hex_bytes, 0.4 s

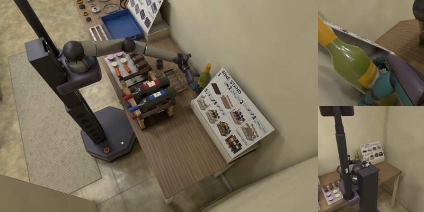R 273 1139 806, 90 35 -26, -28 0 -96, 96, tips 15 -9 124, 21 102 126, 4 103 125, -12 103 122, -28 101 104. Base. Camera 1255, -2 87 49, 100 2 0

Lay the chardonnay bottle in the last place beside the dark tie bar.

8008008008008008000637FF8267FF8007F28008007DF8008007E58008027D6813800800800
